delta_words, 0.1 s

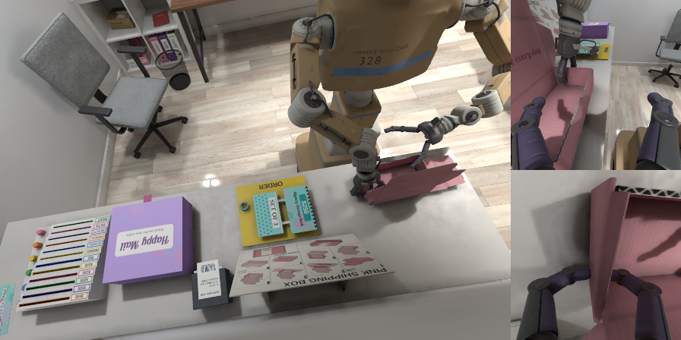R 326 950 343, 27 95 -18, 95 -23 19, 11, tips 0 -14 130, 0 14 130. L 444 865 492, -89 34 -30, -32 1 95, 126, tips 0 85 140, 0 -84 140. Base. Camera 1767, -11 89 44, 99 12 0

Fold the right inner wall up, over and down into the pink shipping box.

R right 0 tipaway 0 close 11t500503499i500492495 L left 62 down 4 near 4 tipnear 2 ccw 4 tipleft 5t500501500i500500500 B500500500
